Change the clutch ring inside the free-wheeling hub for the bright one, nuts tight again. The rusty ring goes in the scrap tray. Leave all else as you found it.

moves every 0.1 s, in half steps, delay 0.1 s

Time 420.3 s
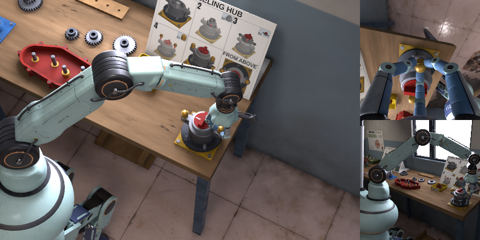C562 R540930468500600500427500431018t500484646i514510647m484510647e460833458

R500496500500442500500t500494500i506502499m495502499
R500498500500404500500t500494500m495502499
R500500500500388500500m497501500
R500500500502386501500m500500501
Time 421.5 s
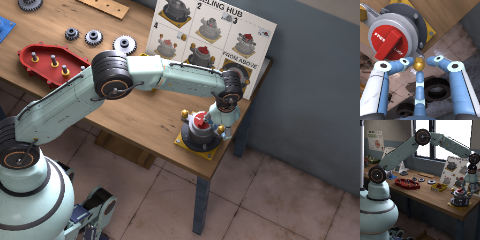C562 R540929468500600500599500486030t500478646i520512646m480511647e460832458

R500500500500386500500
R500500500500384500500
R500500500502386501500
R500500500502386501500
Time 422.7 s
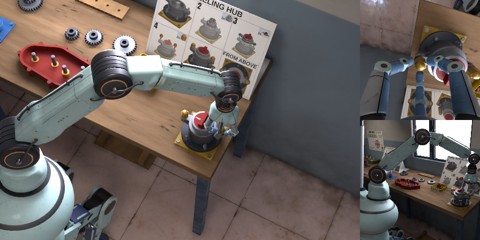C562 R540929468500600500423500564030t500477647i520512647m480511647e460832459

R502504501500432500500
R500500500
R500500500500496500500
hold
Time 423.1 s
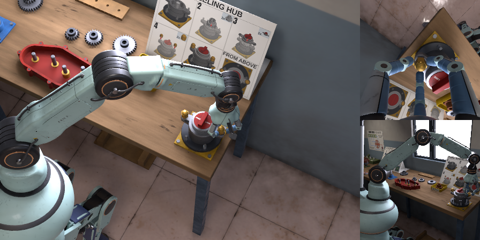C562 R540930468500600500404500528030t500477647i520512647m480511647e460833459

R500500500
R500498500500502500500t500507500i495497500m506497500
R498500499500506500500t500503499i497498499m504498499
R498500499500510500500t500510496i488493494m512493494
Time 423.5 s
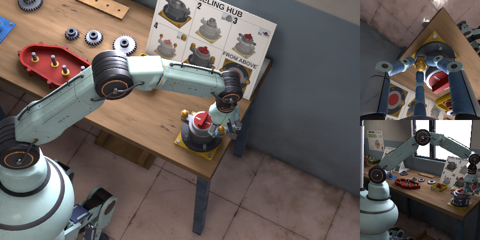C562 R540929468500600500404500529025t500480647i518511647m482510647e460833459

R500500500500510500500t500505500i496497500m505497500
R500500500500514500500t500499500i500500501m500500501
R500500500500550500500t500507497i490494495m510494495
R500502500498592499500t500515491i479488486m520488486
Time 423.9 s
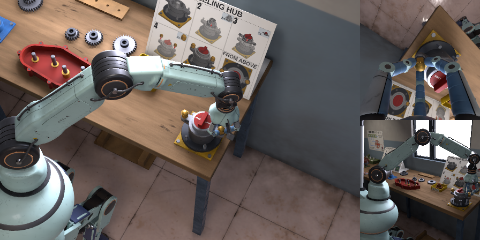C562 R540929468500600500409500541020t500482647i516509647m485509647e460832458

R500500500498612499500t500520489i475486482m524485482
R500498500498616499500t500518490i476487484m522486484
R500498500500616500500i476488484
R500498500500618500500
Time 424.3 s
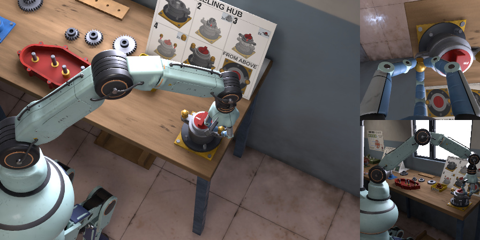C562 R540930468500600500468500595016t500484645i515508645m487508645e460832459

R500498500500614500500
R500498500498616499500
R500498500498616499500
R499498502500616500500
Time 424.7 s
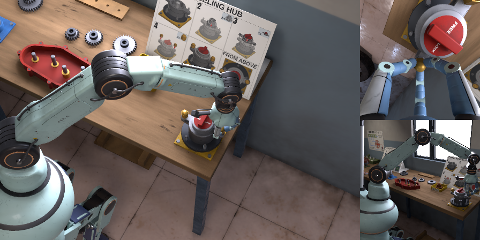C562 R540930467500600500551500586016t500484645i514508645m487508645e460832458

R499498502500618500500
R500498500500618500500
R502498501500618500500
R502498501498618499500
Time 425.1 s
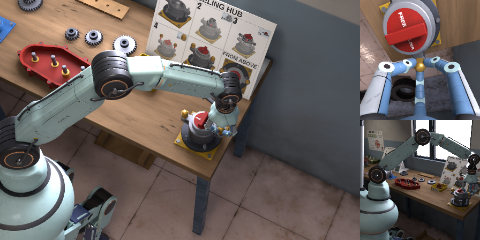C562 R540930467500600500599500516016t500484645i514508645m486508645e460832458

R500498503498616499500
R500498503500614500500
R502498501500616500500
R502498501498618499500
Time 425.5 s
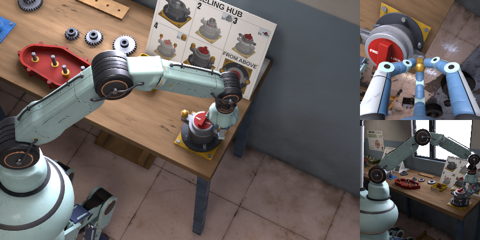C562 R540930467500600500576500435016t500484645i514508645m486507645e460832458

R502498501498618499500
R502498501498616499500
R502498501498616499500
R502498501498616499500
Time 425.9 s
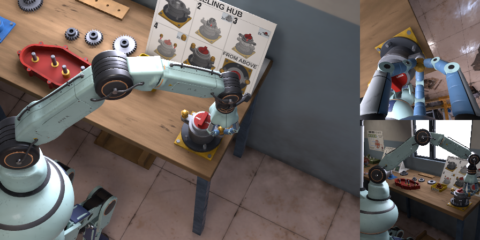C562 R540930467500600500497500400016t500484645i513509645m486508645e460832458

R502498501498614499500
R502498501498616499500
R500498500498616499500
R500498500500608500500
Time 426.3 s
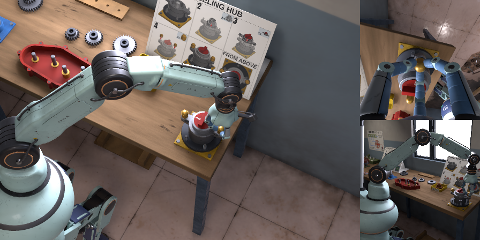C562 R540930468500600500422500437016t500484645i514508645m487509645e460832459

R502500501500568500500
hold
hold
hold
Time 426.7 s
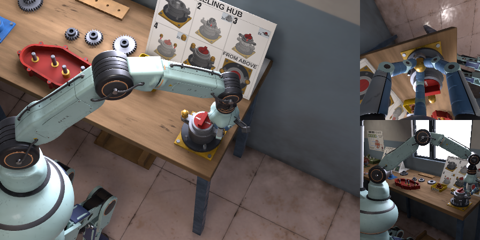C562 R540930468500600500404500473016t500484645i514508645m487508645e460833458

R500496500t500509495i488493493m512492493
R500496500498496499500t500499500i499500500m501500500
R500494500500490500500t500498500i502501500m498501500
R500492500500478500500t500497500i503501500m497502500
R500494500500444500500
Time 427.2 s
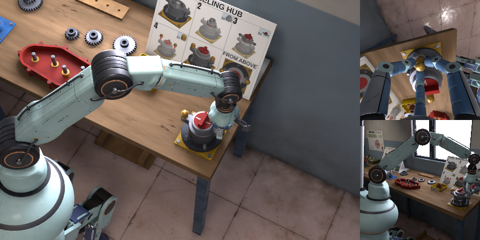C562 R540929468500600500405500468020t500482645i516510646m485509646e460832458

R500498500500408500500
R500500500502392501500t500498500i501501500m498501500
R500502500502388501500i501501500
R500502500502388501500
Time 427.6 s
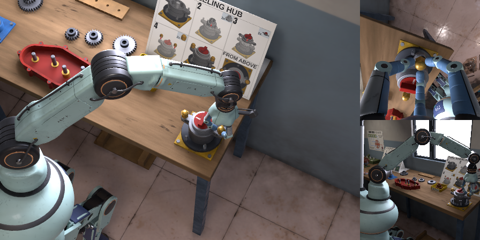C562 R540929468500600500446500416025t500480645i518510646m483511646e460832458

R500500500500386500500t500499501i501501501m498500501
R500500500501386498500t500498501i501501501m498501501
R500500500503388500500i501501501
R501500498502390501500
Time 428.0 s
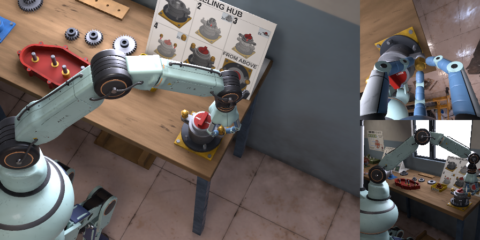C562 R540929468500600500527500404028t500478646i519511647m481511646e460832459

R500500500502388501500i501500500
R500500500500388500500
R498500499500388500500
R500502500502388501500t500498501
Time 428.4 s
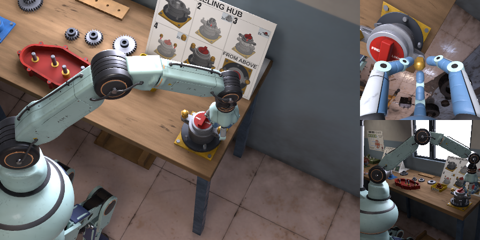C562 R540929468500600500590500456029t500478646i520511647m480512646e460832458

R500500500502388501500
R500500500500388500500
R500500500500388500500
R500500500502388501500
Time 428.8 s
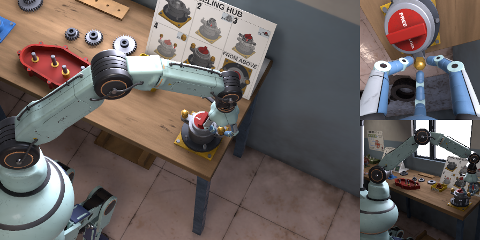C562 R540929468500600500593500537030t500476647i520511647m480512646e460832458

R500500500502388501500
R500500500500390500500
R500500500500388500500
R500500500500388500500
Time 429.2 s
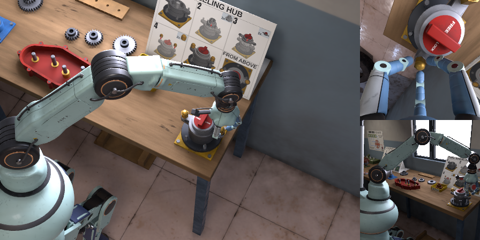C562 R540929468500600500535500594030t500476647i520511647m480512646e460832458

R500500500502386501500
R499500502502388501500
R500502500500390500500i502501501
R500500500501386498500
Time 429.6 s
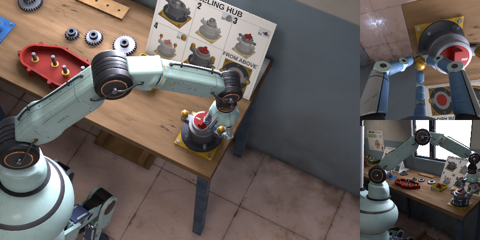C562 R540929468500600500453500588030t500476647i520511646m480512646e460832458

R500500500502388501500
R500504500502388501500
R500508500500396500500
R500506500501434498500
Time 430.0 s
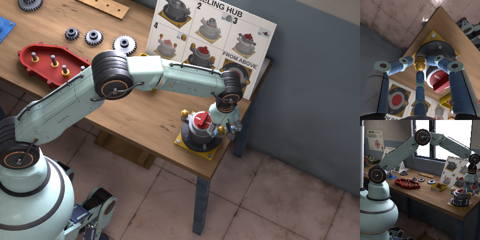C562 R540929468499600500403500525031t500476647i520512647m480512646e460832458

R500500500501476498500
R500498500500496500500
R500500500
Rt500507500i494497500m505497500
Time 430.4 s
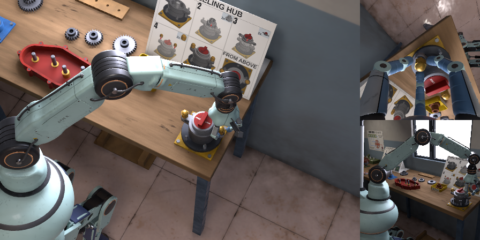C562 R540930468500600500400500505031t500476647i520512647m480512646e460832458

R500500500500502500500t500505499i497498499m502498499
R500500500500504500500t500509496i488493494m511493495
R500500500500504500500t500505500i499499500m504497500
R500500500500512500500t500503499i495497498m503498499
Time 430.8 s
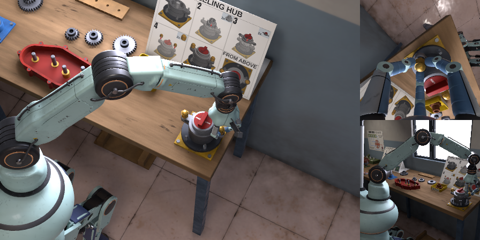C562 R540930468500600500400500507021t500482646i517509646m484509645e460832459

R500498500500550500500t500510496i485492493m513493494
R500500500500592500500t500514492i480489488m517490489
R500500500498612499500t500515492i480489488m518490489
R500500500498616499500t500516492i479488487m520489488
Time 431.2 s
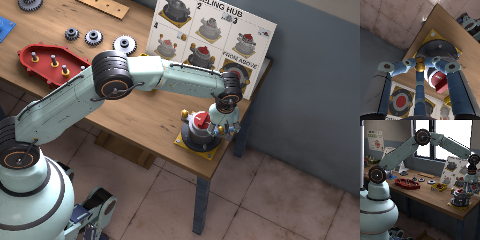C562 R540930467500600500414500551018t500483646i515509646m485508645e460832458

R499498502500616500500t500517491i477486485m522488486
R500498500500616500500t500518490i476486484m523487485
R502498501499614502500m523488485
R500500503499616502500t500516491i479489487m520490487
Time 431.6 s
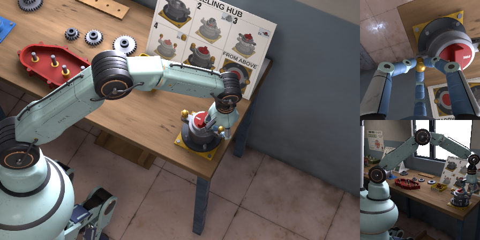C562 R540930467500600500484500599017t500484645i515507645m485508645e460832458

R500500503498614499500t500514493i482494491m517491490
R500500503498616499500t500516492i479494489m519489488
R502498501498618499500t500518491i477492487m522488486
R502498501498614499500t500519490i477490486m524488485
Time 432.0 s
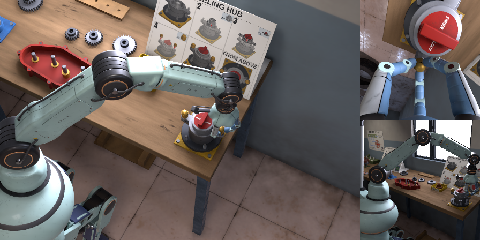C562 R540930468499600500565500576017t500483646i514507645m485507645e460833458

R502500501498614499500i477490486
R502500501498614499500t500519489m524489484
R502498501498614499500
R502498501498616499500
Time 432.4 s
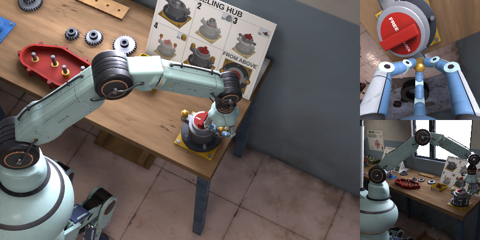C562 R540930468500600500600500501016t500484645i514507645m485507645e460832459

R502498501500616500500
R500498500500614500500
R500498500498614499500
R500498500498616499500
